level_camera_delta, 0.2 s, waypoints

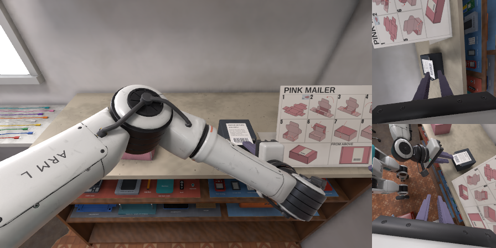R 388 307 204, -37 91 19, 46 0 89, 22. L 193 428 379, -1 50 86, 1 86 -50, 25. Base. Camera 527, 0 65 76, 100 0 0

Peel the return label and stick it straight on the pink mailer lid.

R500500500500500500500 L500500501501500500500 B500500500
